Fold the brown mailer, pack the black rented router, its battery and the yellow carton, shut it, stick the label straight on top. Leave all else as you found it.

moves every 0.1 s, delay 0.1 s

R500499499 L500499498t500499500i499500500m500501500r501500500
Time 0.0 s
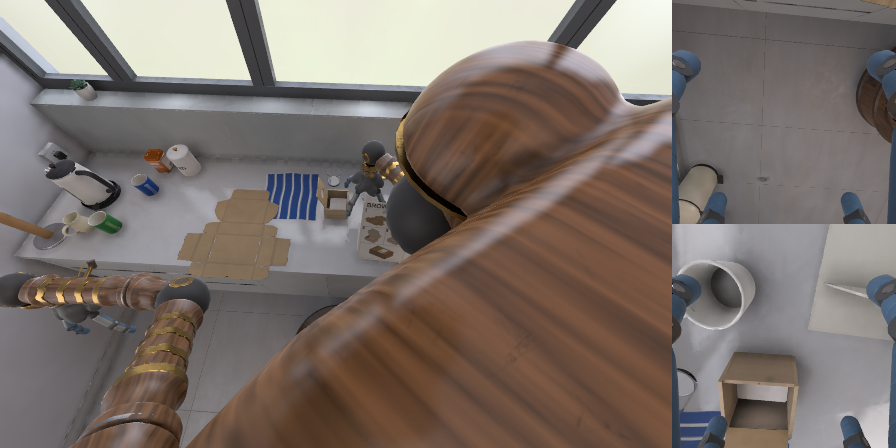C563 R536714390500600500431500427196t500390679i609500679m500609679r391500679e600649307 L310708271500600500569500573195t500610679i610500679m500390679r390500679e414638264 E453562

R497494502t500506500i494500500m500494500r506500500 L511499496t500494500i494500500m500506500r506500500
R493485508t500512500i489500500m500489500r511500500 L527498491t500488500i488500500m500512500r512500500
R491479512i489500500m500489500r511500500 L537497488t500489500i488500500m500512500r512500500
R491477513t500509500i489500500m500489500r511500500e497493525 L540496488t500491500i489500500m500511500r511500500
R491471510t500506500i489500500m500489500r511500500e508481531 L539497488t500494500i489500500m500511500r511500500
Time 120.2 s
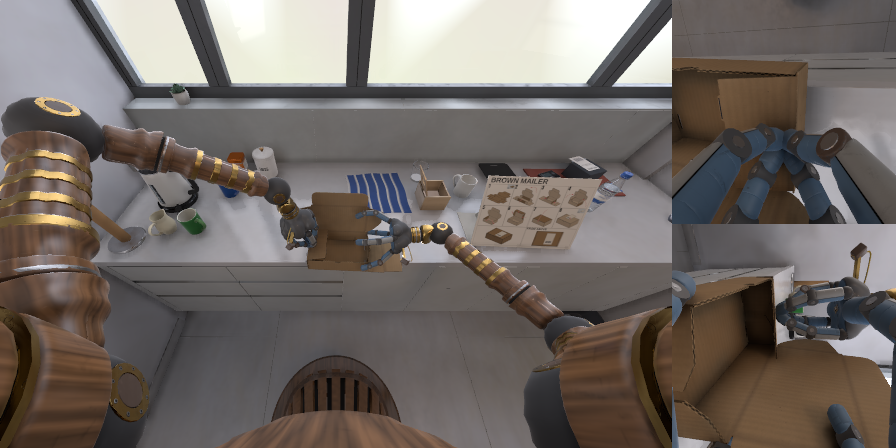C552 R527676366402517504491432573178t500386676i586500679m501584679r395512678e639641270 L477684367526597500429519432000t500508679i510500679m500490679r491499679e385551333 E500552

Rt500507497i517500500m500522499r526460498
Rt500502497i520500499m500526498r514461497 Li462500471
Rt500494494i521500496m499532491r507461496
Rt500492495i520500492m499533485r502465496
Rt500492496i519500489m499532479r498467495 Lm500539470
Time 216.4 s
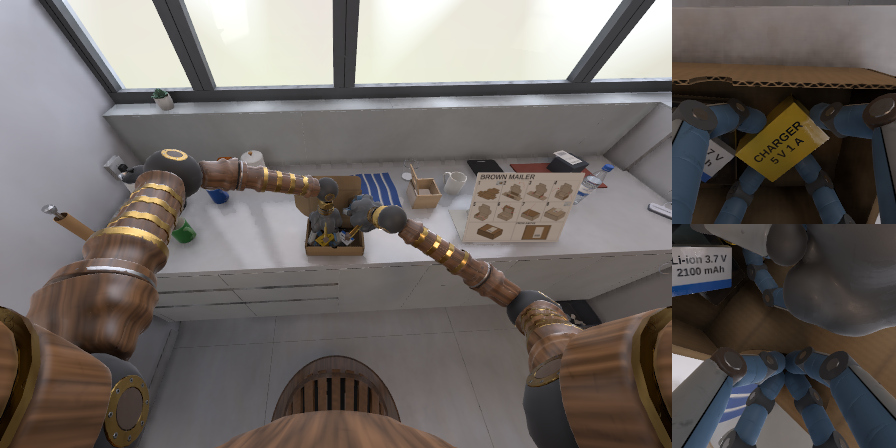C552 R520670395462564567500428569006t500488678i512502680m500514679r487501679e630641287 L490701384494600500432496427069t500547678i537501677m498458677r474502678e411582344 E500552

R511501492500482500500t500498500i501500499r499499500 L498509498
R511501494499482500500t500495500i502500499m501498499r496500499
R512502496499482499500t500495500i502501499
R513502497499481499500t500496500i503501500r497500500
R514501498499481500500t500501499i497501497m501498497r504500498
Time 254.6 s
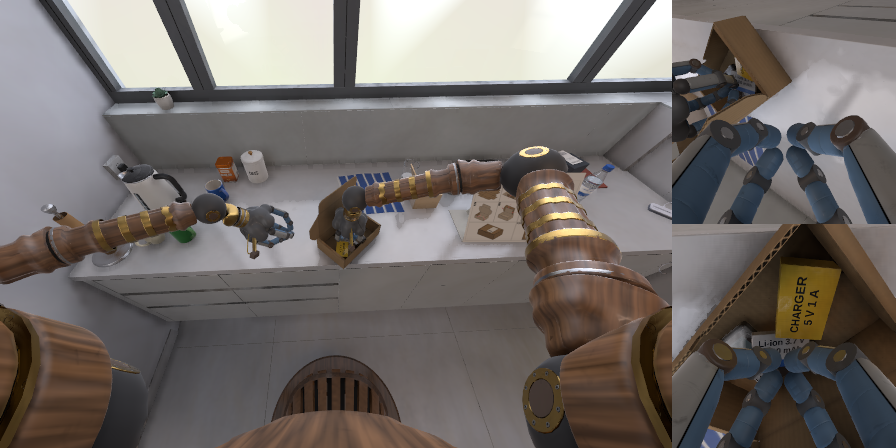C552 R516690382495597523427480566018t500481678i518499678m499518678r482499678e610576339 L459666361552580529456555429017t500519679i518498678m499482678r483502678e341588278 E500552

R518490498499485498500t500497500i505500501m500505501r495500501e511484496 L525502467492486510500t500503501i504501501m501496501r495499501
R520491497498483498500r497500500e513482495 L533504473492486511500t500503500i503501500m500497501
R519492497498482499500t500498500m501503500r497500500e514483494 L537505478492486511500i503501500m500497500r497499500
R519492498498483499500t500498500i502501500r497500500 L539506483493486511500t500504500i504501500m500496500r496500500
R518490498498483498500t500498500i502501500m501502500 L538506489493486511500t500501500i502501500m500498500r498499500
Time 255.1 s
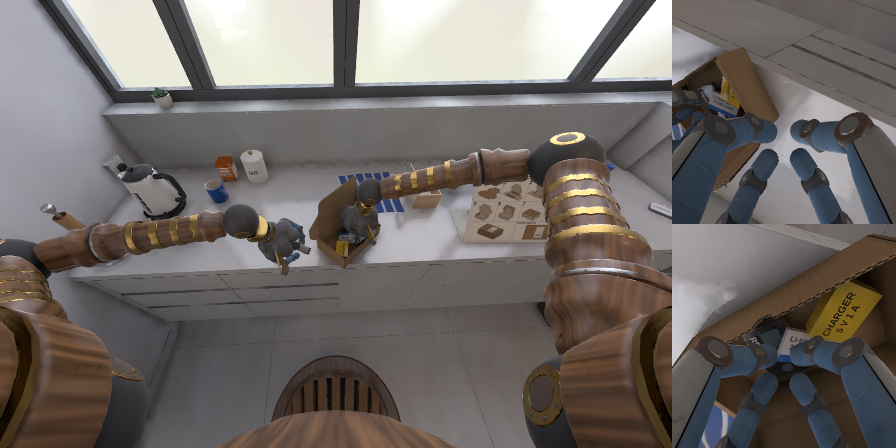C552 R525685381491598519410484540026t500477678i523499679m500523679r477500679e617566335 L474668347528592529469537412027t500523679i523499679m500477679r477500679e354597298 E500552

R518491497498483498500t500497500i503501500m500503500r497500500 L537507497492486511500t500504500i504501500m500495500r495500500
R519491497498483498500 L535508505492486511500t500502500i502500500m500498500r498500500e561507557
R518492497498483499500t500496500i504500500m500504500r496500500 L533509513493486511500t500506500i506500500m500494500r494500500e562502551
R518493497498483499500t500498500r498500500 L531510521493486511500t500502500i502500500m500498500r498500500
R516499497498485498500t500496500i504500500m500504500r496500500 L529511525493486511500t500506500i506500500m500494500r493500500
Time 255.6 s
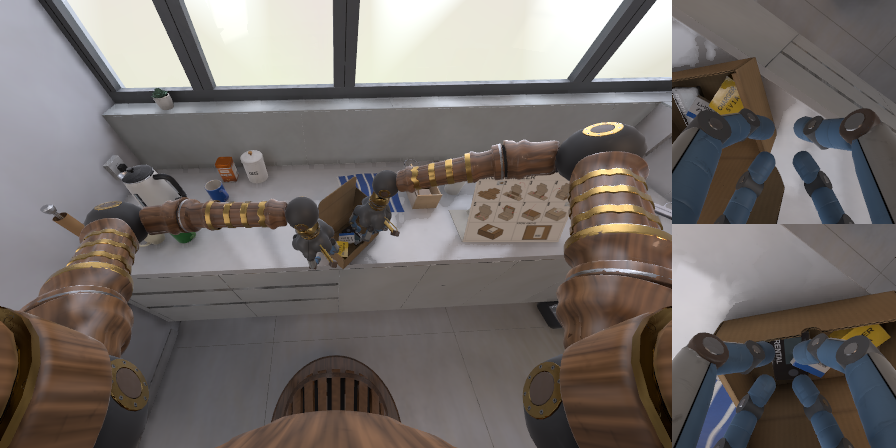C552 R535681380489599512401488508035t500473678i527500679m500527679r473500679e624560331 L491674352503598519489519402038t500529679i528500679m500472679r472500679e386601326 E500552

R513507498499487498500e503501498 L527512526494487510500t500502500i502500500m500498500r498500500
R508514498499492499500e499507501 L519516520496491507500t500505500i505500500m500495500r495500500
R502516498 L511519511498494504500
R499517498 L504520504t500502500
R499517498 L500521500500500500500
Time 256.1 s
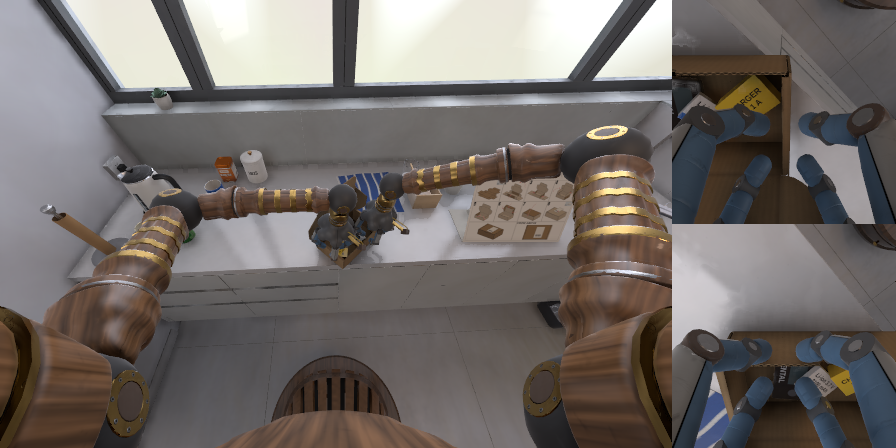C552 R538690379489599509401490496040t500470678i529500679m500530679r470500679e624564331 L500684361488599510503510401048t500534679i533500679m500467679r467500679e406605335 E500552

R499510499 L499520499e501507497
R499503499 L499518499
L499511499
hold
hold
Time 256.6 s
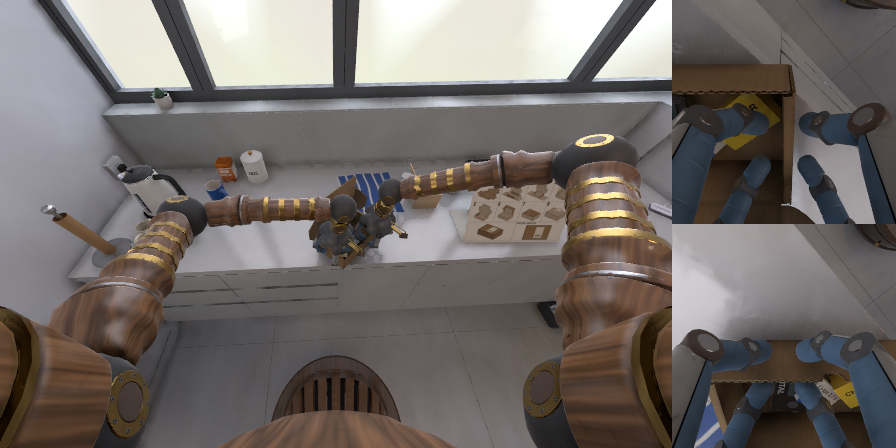C552 R538692379489599509401490496040t500470678i530500679m500530679r470500679e624566331 L500691361489599510503510401048t500534679i534500679m500466679r466500679e406608333 E500552

Rt500501500i498500500m500498500r502500500 Lt500497500i498500500m500502500r502500500
Rt500507500i492500500m500492500r508500500 Lt500492500i492500500m500507500r508500500
Rt500511500i488500500m500488500r512500500 Lt500488500i488500500m500511500r512500500
Rt500511501i487500500m500487500r512500500 Lt500488500i488500500m500512500r512500500
Rt500511500i491500499m500489499r511500499 Lt500494500i489500500m500512500r511500500
Rt500505500i494500499r506500499 Lt500501500i494500500m500505500r506500500
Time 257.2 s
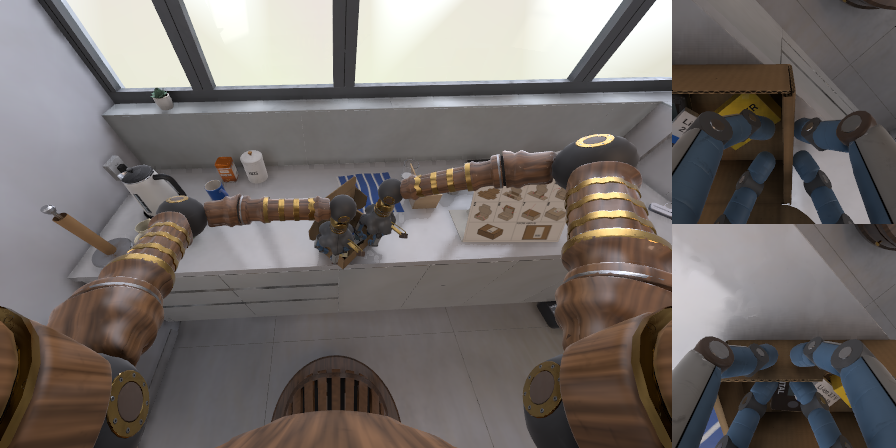C552 R538692379489599509401490496015t500482679i517500679m500517679r483500679e624566331 L500691361489599510503510401024t500521680i521500679m500478679r478500680e406608333 E500552

Rt500501499i498500499m500498499r502500499 Lt500500499i498500499m500503499r503500499
R499499499500499500500t500503498i494500497m500494497r506500497 Lt500494497i495500496m500505497r506500496
Rt500507496i488500494m500489494r511500494 Lt500489496i490500494m500509495r511499494
Rt500509495i486500492m500486492r514500492 Lt500488495i487500493m500512493r514499492
L499499499t500491496i488501493m500512493
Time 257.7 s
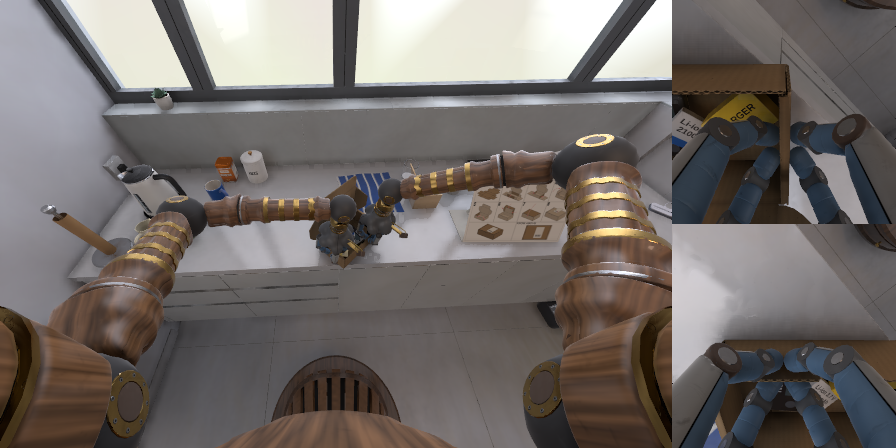C552 R538692379489599509401490495006t500487678i512499677m499512678r487500678e624566331 L500691361489599510503510401015t500518678i517499677m501483677r483501678e406608333 E500552

R498499498501502500500i488501493 L497499500500501500500
R496499496501504500500t500507496m501487493 L494499501500503500500m498511493r510498494
R493499494500507500500i488501493m501487492r513499492 L489499503501507500500m497510494
R489499491500509500500t500508496 L484499505501510500500t500492496i488503494m497511494
R486499489500512500500t500508495i486502492m502486491r514499491e490504506 L480499507500512500500t500491495i486503492m497513493r512497493
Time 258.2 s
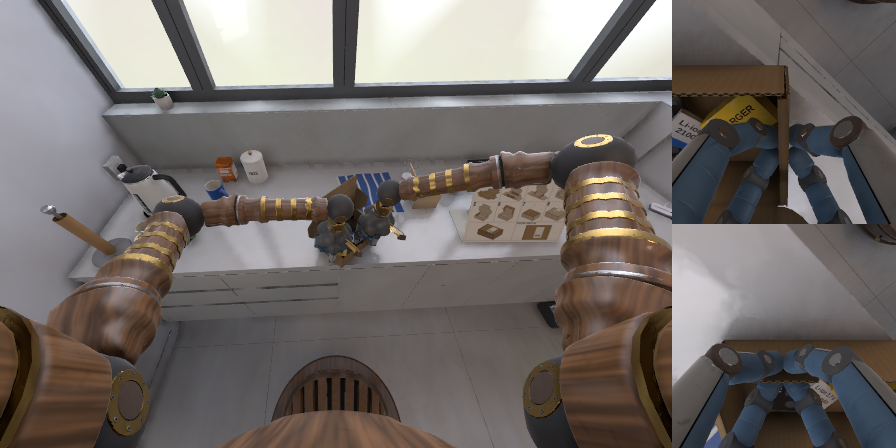C552 R536692378490599510401490503005t500487677i512499677m499512677r487500677e623567332 L496691362489599511495511401014t500517678i516498677m501484677r484501677e402607332 E500552

R484498489500514500500t500509495i485502491m502485491r515499491e488504507 L478498509500513500500t500490494i484503491m497515491r514497492
R482498488500515500500t500510494i483502490m502483490r517499490e488506507 L477499511500515500500t500489493i483503490m497516490r515497491
R481499488500515500500i484502490e487510507 L477499512500516500500t500489494
R480499488500515500500e485509508 L478499512500515499500
R480499488500516500500m502483489 L479499512500515499500
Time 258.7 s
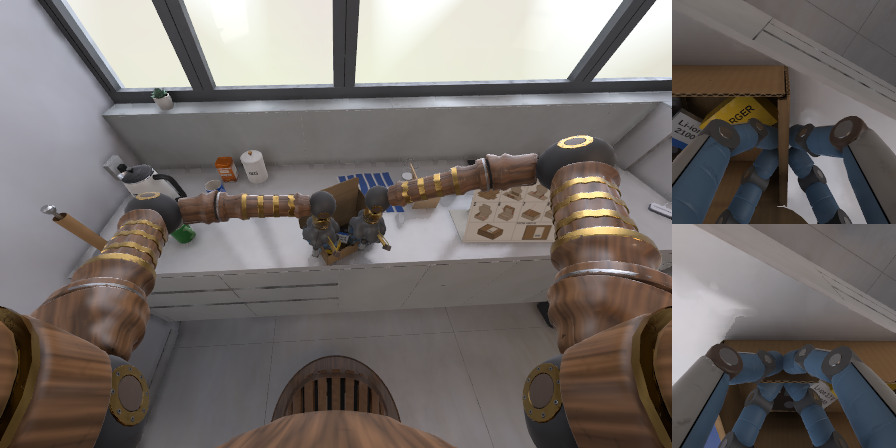C552 R527692372493599512405490530005t500487677i512499677m499512677r488500677e617570335 L485691369493599514468511406013t500516677i516498677m502484676r485501677e390601329 E500552

R479500489500516500500 L480499513500515500500e485488496
R479498490500515500500 L481498514501515500500i484504490m496515491r514496492e487486497
R480499491500514500500 L483499513501515500500
R480499491500514500500 L485499512500514500500
R482499492501513500500 L487499511500512500500
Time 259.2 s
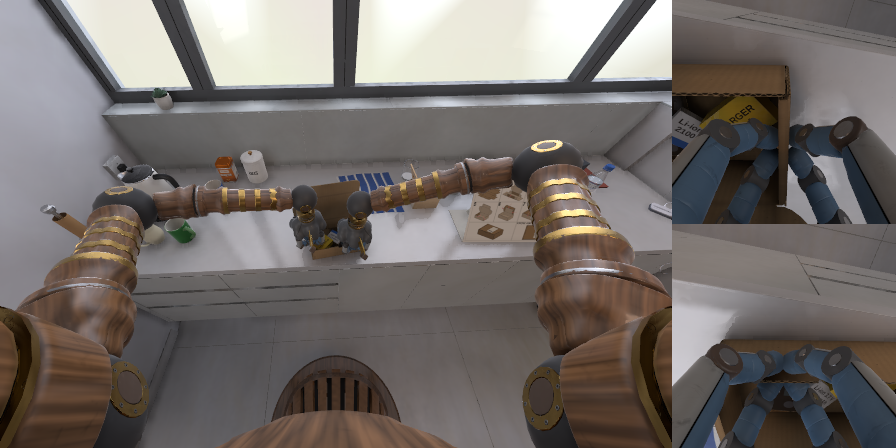C552 R515692366498599513420490559005t500487677i512499677m499511677r488500677e609575339 L474691377498599515440511421013t500516677i516498677m502484676r485501677e383594327 E500552

R484499493501510500500 L489499510501510500500
R489499495500507500500 L492499507501508500500
R493499497500505500500t500508495i487502492m502487492r513499492 L495499504500505500500t501491495i487504493m496513493r511496494
R497499498500503500500t500503498i495501497m501495497r505500497 L498499501500502500500t500497498i495501497m498505497r504498498
Rt500499500i501500500m500501500r499500500e498499501 Lt500501500i501500500m500499500r499500500
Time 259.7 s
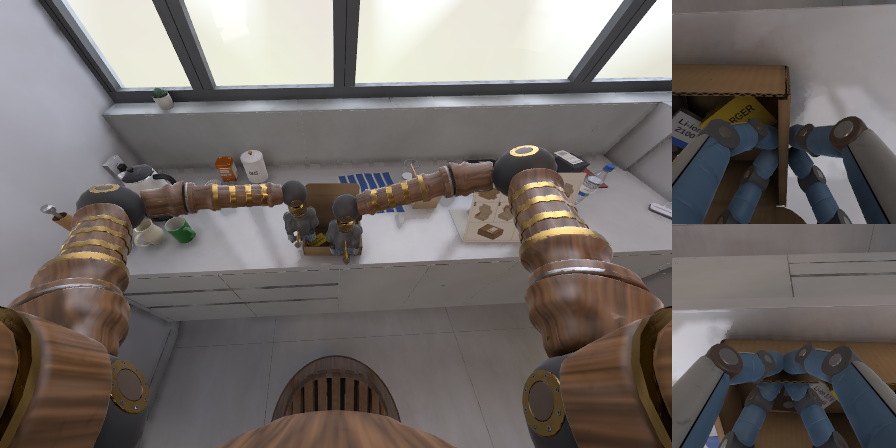C552 R510692365500599514428490569005t500487677i512499677m499512677r488500677e604578341 L470691380500599515430511430013t500516677i516498677m502484676r485501677e380592325 E500552

Rt500499500i501500500m500501500r499500500 Lt500501500i501500500m500499500r499500500
Rt500498500i502500500m500501500r499500500 Lt500502500i501500500m500498500r498500500
Rt500498500i502500500m501502500r498499500 Lt500502500i502501500m499498500r498499500
Rt500495500i506500500m501506500r495499500 Lt500506500i505501500m499494500r494499500
Rt500491501i510501501m501511500r490499500 Lt500510500i510502500m498489501r490499501
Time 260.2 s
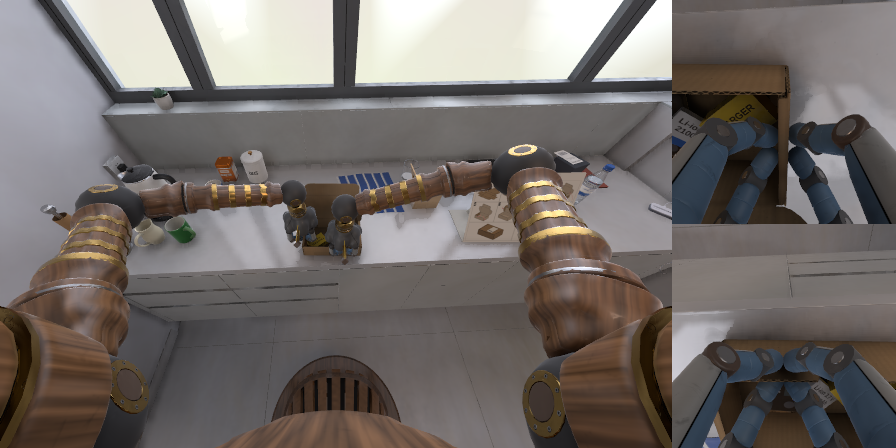C552 R510692365500599514428490569011t500484677i514499677m499515678r485500678e603578341 L470691381500599515430511430019t500519678i519498677m502481677r482501677e380592325 E500552

Rr491500501 Lt500509501i510502501
Rm501506501 Lt500505501i507501502m499494502r493499502
R500498499i503500501 L501498499m499498501
R500491499 L501491499m499500501
R501483499t500501500i499500500m500499500r501500500 L500483499t500499500i499500500r500500501e499490502
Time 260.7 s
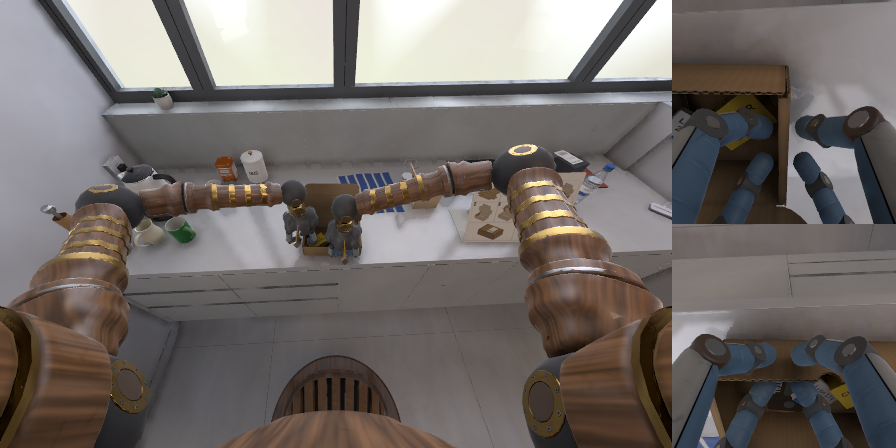C552 R510691364500599514428490569029t500476678i524500679m500524679r476500679e604577341 L470691380500599515430511430038t500529679i529500679m500471678r472500679e380591325 E500552

R501477501502500501500t500503499i496500498m500496498r504500498 L495477497502501498500t500498499i496500498m500503499r504500498e488487495
R501475503503500501500t500501500i499500500m500499500r501500500 L490474495505502496500t500499500i498500500m500501500r502500500e479489487
R500478504504500501500i499500500m500499500r501500500 L484474493508504493500t500498500i497500499m500503499r504500499e467493475
R500481505504500502500t500503499i494500498m500494498r506500498 L480476492511505491500t500495498i492500497m500508497r508500497e458495464
R500483506505500502500t500503501i497500501m500497501r503500501 L478477491512505490500t500497500i497500500m500503500r502500500
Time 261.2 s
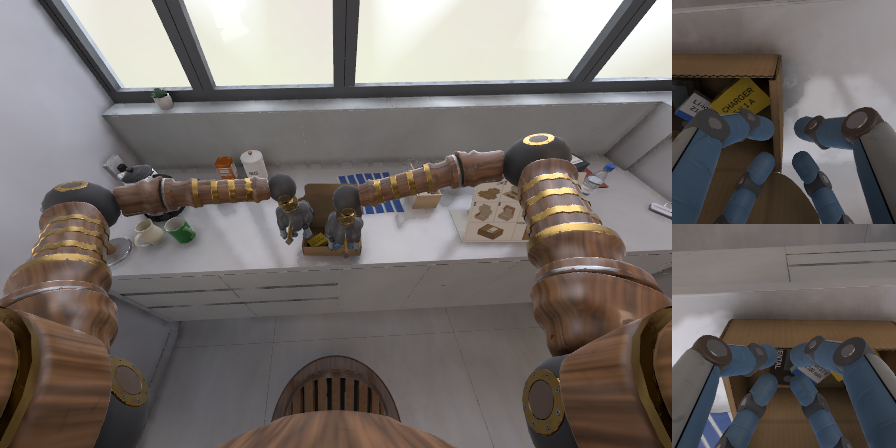C552 R509679366498598519429485568026t500477678i522500678m500523678r477500678e607570340 L465678379508597525428523434034t500527678i526500678m500473678r475500678e365585315 E500552

R501484506505500502500t500503501i497500501m500497501r503500501 L479478491511505490500t500498499i496500499m500503499r504500499
R501490503t500503501i499500501m500498501r502500501 L487486494507503494500t500502501i503500502m500497502r497500502
Rt500504498i494500497m500494497r506500497 L497495498503501498500t500499500i499500500m500501500r501500500
Rt500502500i499500500m500499500r502500500 L502499500t500494497i492500496m500508496r508500496
Rt500504498i494500497m500495497r505500497 Lt500501501i501500501m500499501r499500501
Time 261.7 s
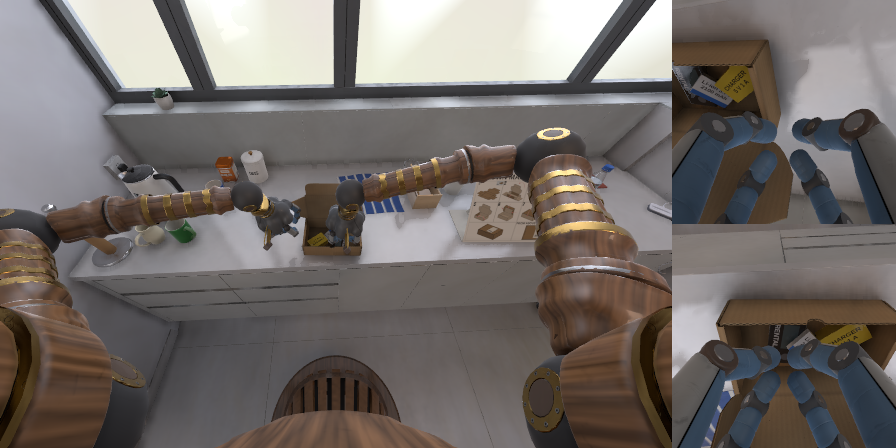C552 R510674369496597524429480568013t500483678i516500677m500516677r484500677e609568340 L458670377521591537428539443026t500523677i521500677m500478677r479500677e354586302 E500552

R501499499t500507497i490500495m500490495r510500495 Lt500497499i495500498m500505498r505500498
Rt500499501i502500501m500501501r498500501 Lt500503502i505500503m500495503r494500503
R501498498i505500503 L500499498t500499499i498500499m500502499r502500499
R502498498 L500499498t500502501i504500502m500496502r495500502
Lt500501501
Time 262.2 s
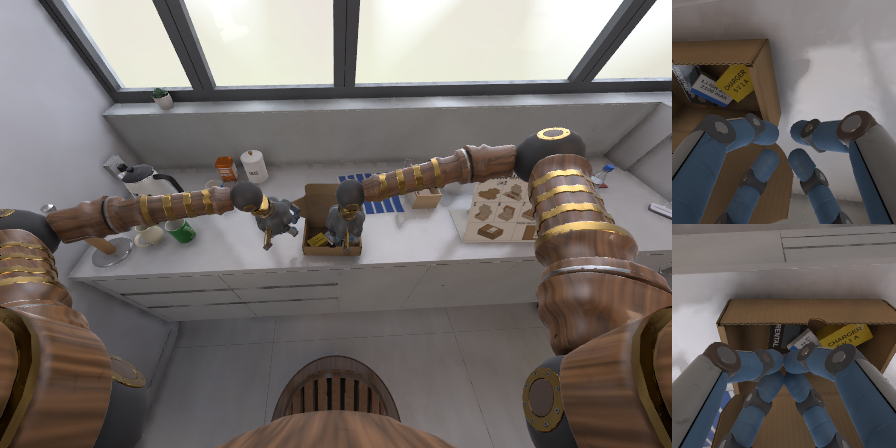C552 R510674369496597524429480568013t500483679i516500678m500516678r484500678e609568339 L458670377521591537428539443024t500523677i520500677m500479677r480500677e354586302 E500552

hold
R501500499 Lm500499501
hold
R498500501500499504500t500502500i499500500m500499500r501500500e504502498 L502501499499502497500r501500500
R491502506500498511500t500505497i493500497m500494497r506500497e517512492 L506504499497507491500t500495498i493500497m500507497r507500497
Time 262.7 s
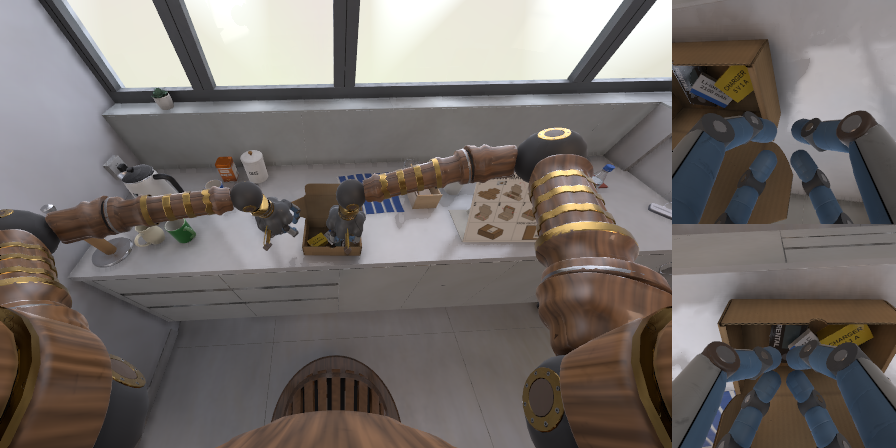C552 R509674370491597523429477567014t500483679i517500679m500517679r482500679e610567339 L459671377525590535428541444028t500524679i523500679m500476679r477500679e354586301 E500552

R487504510500497517500t500503500i497500500m500497500r504500500e523524487 L510505499496511487500t500499500i499500500m500502500r501500500
R486505511500496519500t500506497i492500496m500492496r508500496e526528484 L511506500497512486500t500498500i497500499m500503499r503500499
R486505511501496520500t500499502i501500502m500502502r498500502e524530483 L511506500497511486500t500493497i490500495m500511495r510500495
R485505511501496520500t500499500i500501500m500501500r499500500e521531483 L510507500496511485500t500497501i498500501m500502501r502500501
R484506511500496520500t500501500i498500500m500499500r501500500e517531484 L511507500496512485500t500497501i499500502m500502502r501500502
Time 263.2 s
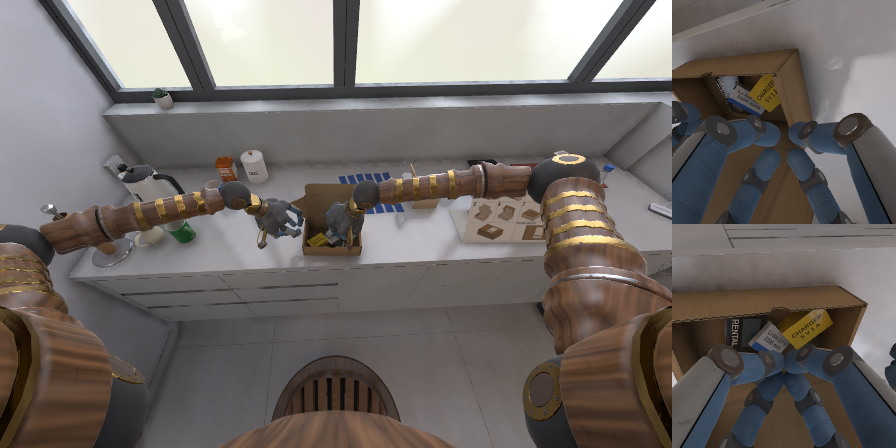C552 R499677376458588521436454562009t500486678i514500678m500514678r486500678e622581331 L465675377554582520430556456014t500517677i516500676m500484677r484500676e351592296 E500552

R483507511500496520500t500501500i499500500m500500501r500500501 L510506501496512485500i502500504m500499504r498500504
R483512511500497518500t500504501i497500501m500497501r503500501 L510507501496512485500t500496500i498500501m500503501r502500501
R483519509501498515500t500504501i496500501 L511507501496512485500t500498499i498500499m500503498r502500499
R484525507501498510500t500505500i495500500m500495500r504500500 L510508500497510487500t500492496i488500494m500512493r512500494
R486527504t500506499i493500499m500494500r506500500 L507510499498507492500t500497500i496500500m500503500r504500500
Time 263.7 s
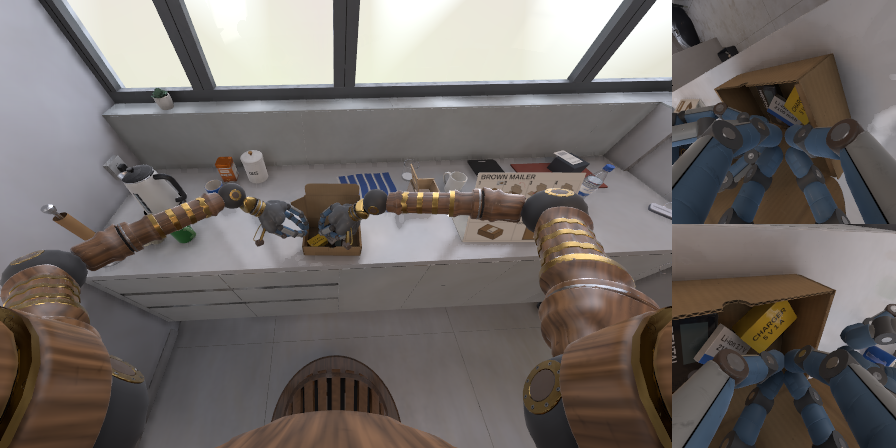C552 R489687382436575518446440559004t500489680i512500680m500513680r487500680e623598326 L471678377575566501438571465005t500513677i512500677m500489676r488500677e357611293 E500552

R489524501m500493499r506500499e485517503 L504512499499504496500m500501502
R495516500t500504498i495500498m500496498r504500498e490511502 L502511498t500499502i498500502m500501502r501500502
R499510499t500508496i490500495m500491495r508500495e495507500 L500510498t500496500i495500500m500504500r505500500
R501508499m500491495e496506500 L500510498t500495500i494500500m500506500
R502507500r508500496e497504500 L500509499t500494499i493500499m500506499r507500499
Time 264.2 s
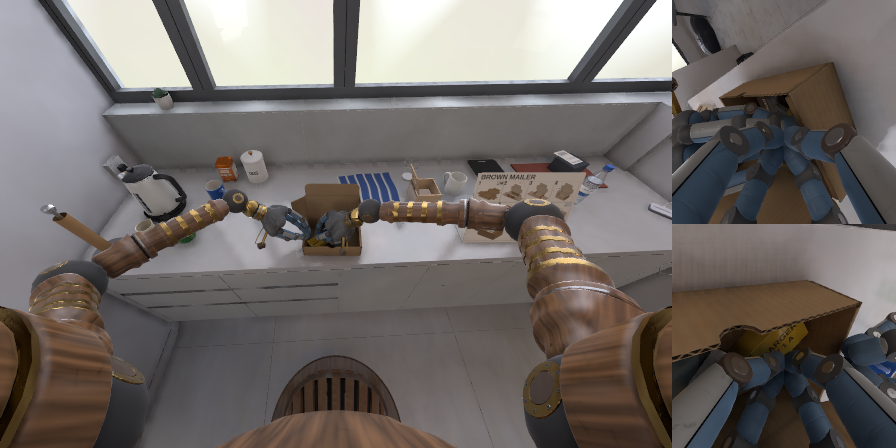C552 R486694382436574519447439559002t500490680i511501681m500512681r488501680e619604326 L472684377577564499439572466003t500510679i512499680m500488680r488499680e360617292 E500552

R505504502e499501500 Lt500497499i494501497m500506497r505501497
R508503504t500509495i487499492m500487492r512499493e501499500 L501504500500500500500t500492496i482502490m500518490r517502491
R509502505t500515491i477499486m500477486r521499487e502498500 Lt500484490i470502480m500530480r529502481
R509502505t500523484i465499474m500465474r534499476e502498500 Lt500476483i460501469m500541469r540501470
R509502505t500520487i470500479m499469479r529500480e501498500 Lt500477482i460501468m499540468r539501469
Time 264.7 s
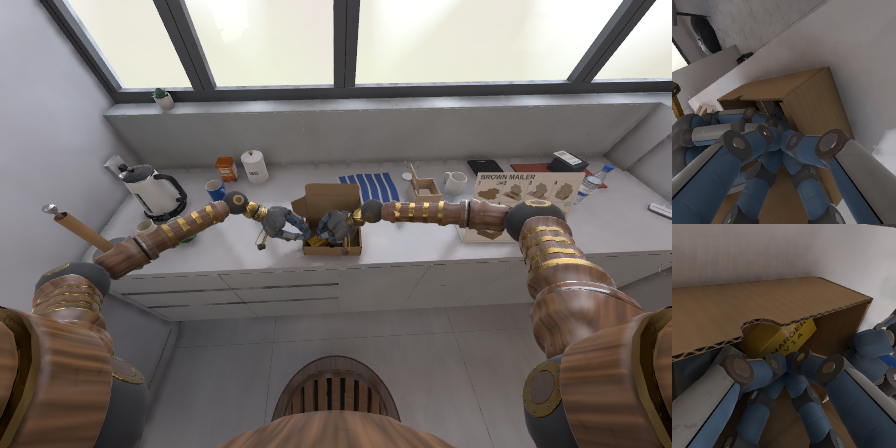C552 R490695385435574519447439559000t500493679i510502680m499511680r490502679e620603326 L471685377577564499440572466000t500506677i510498680m500489680r490498680e361618293 E500552

R508502504t500513491i479500486m499479486r520500487e501499500 L502498500t500482486i467501475m499534475r533501476
R505503501500500500500t500506496i489500493m499488493r510500494e499502500 L503490500t500489492i476501484m500525483r524501484
R502506499t500501498i494500496m498494496r505500497e497503501 L498482500t500490493i479500486m500522485r521501486
R501507498i494500497r505500497 L488476500t500496496i488499492m501512491r511501492
R500507498t500508494i483499489m499481488r516500490 L477476501t500504499i500499497m501500497r500500497e489487494
